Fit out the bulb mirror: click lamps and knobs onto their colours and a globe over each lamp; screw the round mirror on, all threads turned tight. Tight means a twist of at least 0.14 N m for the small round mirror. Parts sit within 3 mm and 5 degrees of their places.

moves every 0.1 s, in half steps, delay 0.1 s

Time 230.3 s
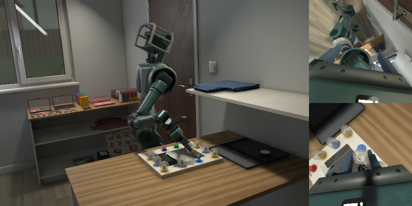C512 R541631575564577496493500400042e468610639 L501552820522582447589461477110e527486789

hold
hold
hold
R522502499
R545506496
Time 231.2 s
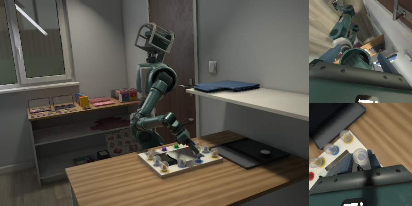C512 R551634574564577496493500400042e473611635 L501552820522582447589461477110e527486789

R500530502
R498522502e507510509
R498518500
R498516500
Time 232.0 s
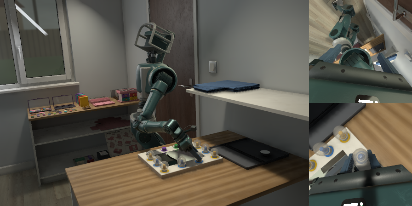C512 R552643574564576495493500400042e475614637 L501552820522581447589461477110e527486789

R500498502
R502478502
R502454498
R500454498500500500497
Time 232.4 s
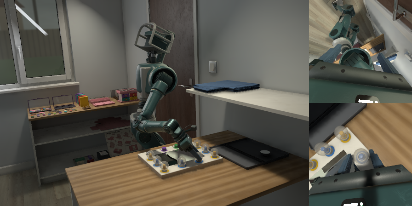C512 R553641574564577496494500400052e475613637 L501552819522582447589461477110e527486789

R498464500
R500480500
R500492500
hold
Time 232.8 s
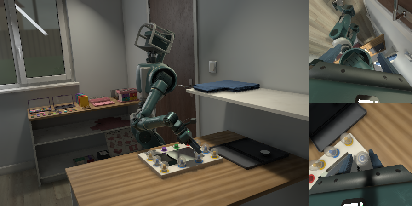C512 R553633574564577496494500400049e474611634 L501552820522582447589461477110e527486789

R500500500500500500477
hold
hold
hold
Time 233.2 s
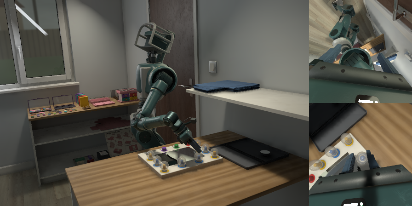C512 R552633574564577496494500400031e474611634 L501552820522582447589461477110e527486789

R500502500
R500508500
R498516500
R498524502499502504500
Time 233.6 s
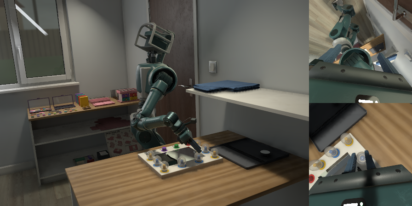C512 R553634574564577496494500400026e474611634 L501552820522582447589461477110e527486789

R495530503501502506500
R493542505503500508500e505508509
R491550505505500509500
R491554505505502511500
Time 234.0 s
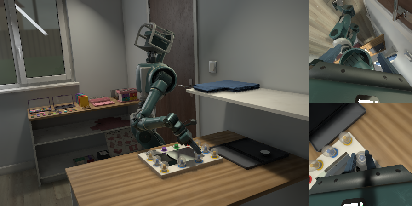C512 R552635574564577494493498400027e474611635 L500552820522581446589460477110e527485789

R491556505507502511500
hold
hold
R494534503507500507500
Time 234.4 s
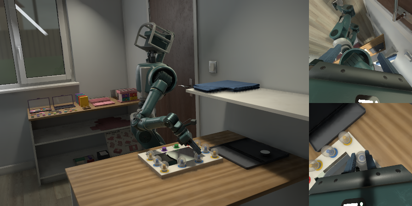C512 R552635574564577493493497400027e474611636 L500553821522581446589460477110e527485789

R498514502508498503500
R500504502506498501500
R500496500504500501525
R500494500
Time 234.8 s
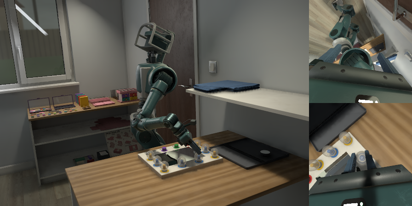C512 R552635574564576495493499400027e474612635 L501552819522582447589461477110e527486789

R502496500
hold
hold
hold
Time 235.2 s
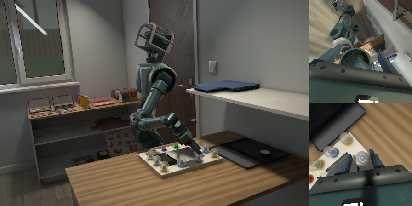C512 R552634574564577496493500400052e474611635 L501552820522582447589461477110e527486789

R500504500
R500522500
R500540500
R500540500
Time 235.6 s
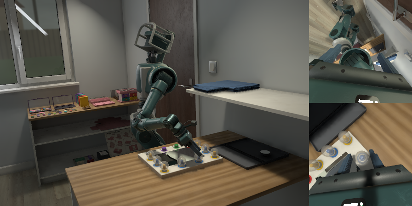C512 R553638574564577496493500400052e474611635 L501552820522582447589461477110e527486789

R500530500
R500518502
hold
hold
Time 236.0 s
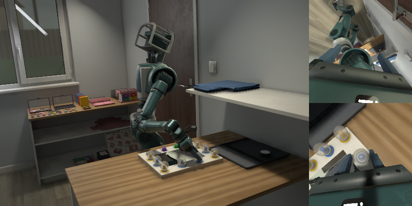C512 R553643574564577496493501400052e475613637 L501552820522582447589461477110e527486789

R500498498500500500497
R500500498
hold
hold
R500502500500500500481
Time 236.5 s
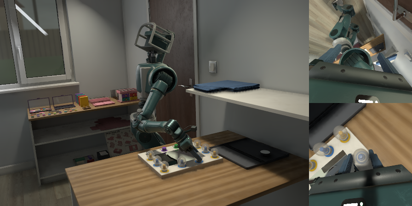C512 R553643574564577496493501400049e475613637 L501552820522582447589461477110e527486789

Re504506503
hold
hold
R500500502
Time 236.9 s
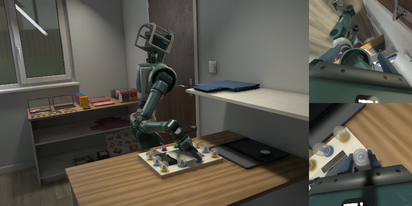C512 R553643574564577496493500400042e476614637 L501552820522581447589461477110e527486789

hold
hold
hold
R500498500
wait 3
R502498500500500500512
hold
R500498500
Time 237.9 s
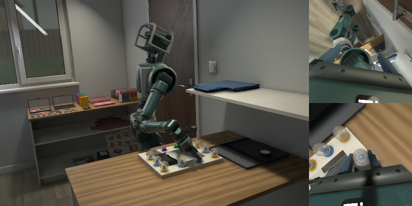C512 R553643574564577496493501400045e476614637 L501552819522582447589461477110e527486789

hold
R500488500
R500470500
R510448501500498500500
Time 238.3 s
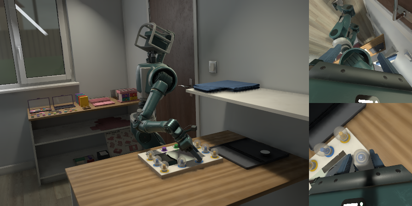C512 R553642574564577496493501400054e475613636 L501552819522582447589461477110e527486789

R527428506
R557438512500494502503
R586476518499492506500e549492454
R606504521501490508500e565498457
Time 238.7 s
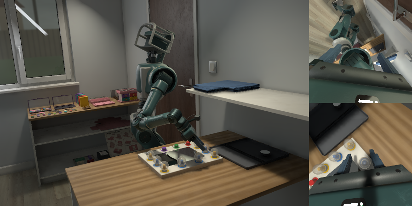C512 R559629575564577497496500400057e477609630 L500552820522581447589461477110e527486789

R610514524501490508500e569496457
R610518524499490506503
R610518524499490506500
R608518523499490506500
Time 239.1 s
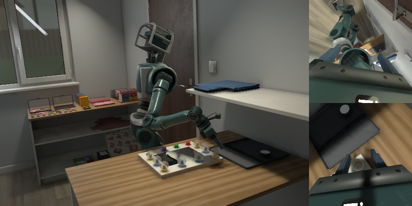C512 R583631580559581502503500400060e492608620 L501552820522581446589461477110e527486789

R608520521499490506500
R608520521499490506503e592480475
R608518523499490506500e598478481
R606518523499490506500e600476490
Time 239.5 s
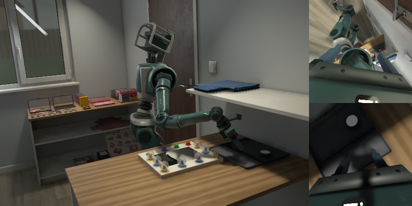C512 R608635585554584507511501401063e511604613 L501552820522581447589461477110e527486789

R602518520499490506500e603476500
R585518516497492504500e589482511
R553520510498494502500
R527520508500498500503
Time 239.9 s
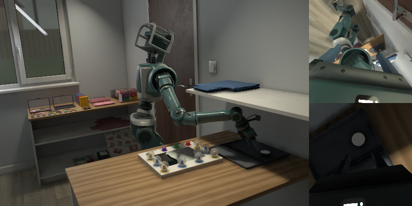C512 R630639590549587509518500402063e533599612 L501552820522582447589461477110e527486789

R509512505
hold
hold
hold
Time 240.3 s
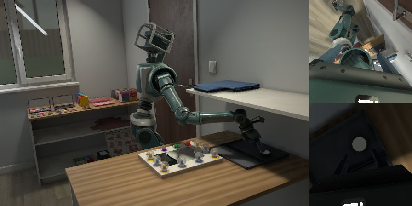C512 R633642591549587510519500402066e536599614 L501552820522582447589461477110e527486789

hold
R512508502
R524516503
R531524506
R533526507
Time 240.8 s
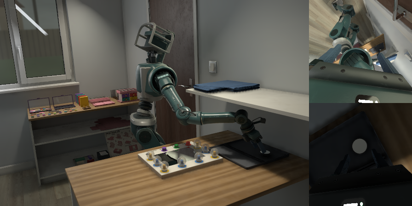C512 R636643591549587510519500402066e539599615 L501552820522582447589461477110e527486789

R528524504
R522518503500500500497
R512510504
R504504501
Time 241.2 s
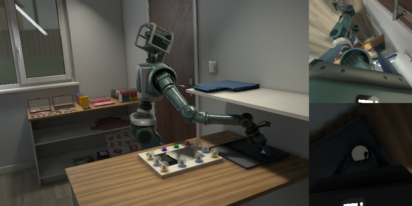C512 R642649592549587510519501402062e547598619 L501552820522582447589461477110e527486789

hold
R500500500
R500500500500500500477
R500500500
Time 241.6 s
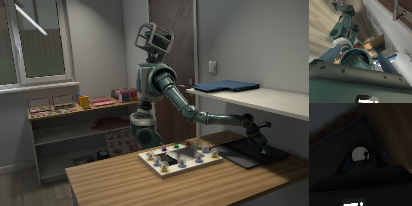C512 R643649593549587510519501402063e548598619 L501552820522582447589461477110e527486789

hold
hold
hold
hold
R498478500
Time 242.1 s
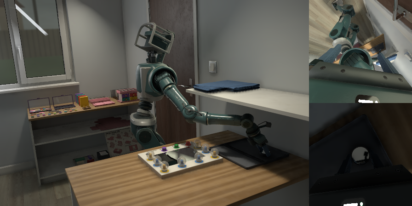C512 R643649593549587510519501402051e548598619 L501552820522582447589461477110e527486789

R488458500500498500500
R451456501e441506472
R417464504500496500500e404514464
R396470506500494500500e388512466
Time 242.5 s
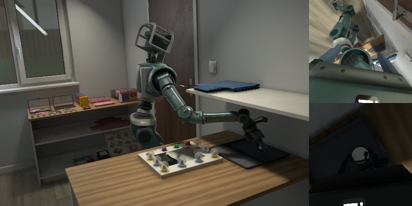C512 R635641593549587510520500402051e541598616 L501552820522582447589461477110e527486789

R390476507502494500500e388510478
R386480508502494500500e392514495
R384482508502494500500e396518508
R382482506502494502500e401518516
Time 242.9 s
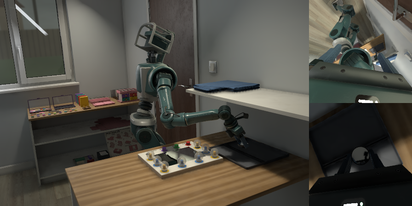C512 R610636594549586512525500403051e516601611 L501552820522582447589461477110e527486789

R382482504500494502500
R382484504500494500500
R380484505502494500500
R382484504502494500500
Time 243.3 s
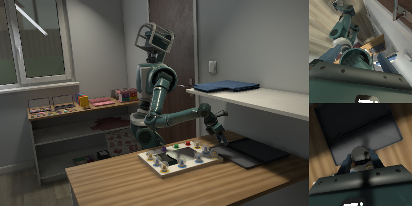C512 R584632595548586514529500404051e494604616 L501552820522582447589461477110e527486789

R382484504
R380486505502496502500e420500551
R378490505502494502500e425498556
R380496503500494500500
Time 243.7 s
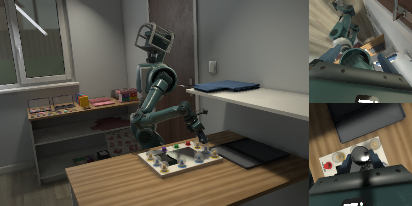C512 R558628596547587516532500405051e475605626 L501552820522582447589461477110e527486789

R380498503500494500500
R378500505502494500500
R378500505502494500500
R380500503500494500500e453482560
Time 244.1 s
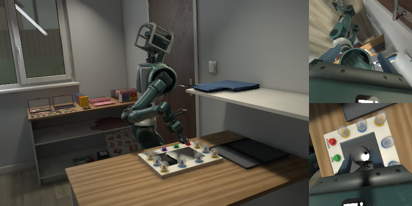C512 R531628597547587518536500407051e460602639 L501552820522582447589461477110e527486789

R380500503500494500500e460482557
R382502506e462476551
R380502505502496502500e465472546
R380500505502494502500e470472538
